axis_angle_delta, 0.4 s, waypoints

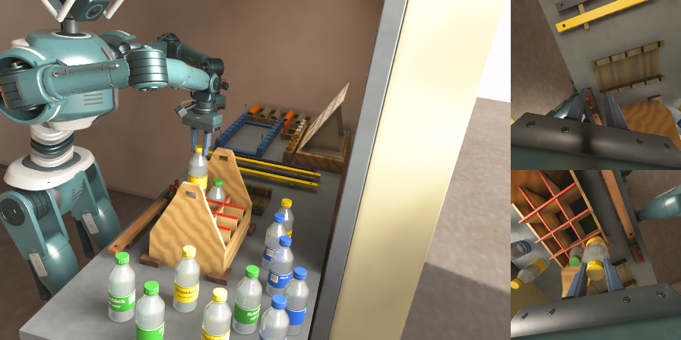R 387 93 1019, 0 -1 -100, -96 27 0, 29. L 322 360 1005, 0 0 -100, 86 -51 0, 32. Base. Camera 801 -1150 1539, -17 90 -40, 96 24 12

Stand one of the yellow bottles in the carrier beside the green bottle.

right position: 0.0 0.0 -6.9; gripper: 2.3
left position: 0.0 0.0 0.0
base: 0.0 0.0 0.0
